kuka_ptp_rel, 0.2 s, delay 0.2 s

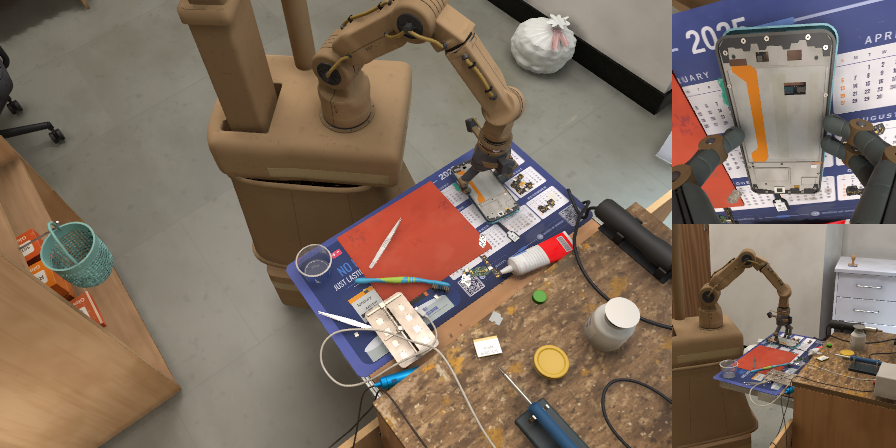R joints 21 38 101 -14 48 -66, 360 -119 20, -2 -2 -100, 83 56 -2, 59, tips 0 -38 116, 10 35 114, -10 35 114. Torso joints 264. Camera 270 -796 981, -18 49 -85, 98 17 -10

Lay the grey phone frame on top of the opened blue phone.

PTP_REL {A1 0.04, A2 -0.23, A3 -0.26, A4 -0.15, A5 0.58, A6 -0.22}
GRIP(44.2)
SET_thumb({thumb_x 0.0, thumb_y -19.0, thumb_z 6.0})
SET_index({index_x 0.0, index_y 13.7, index_z 4.6})
SET_middle({middle_x 0.0, middle_y 13.7, middle_z 4.6})
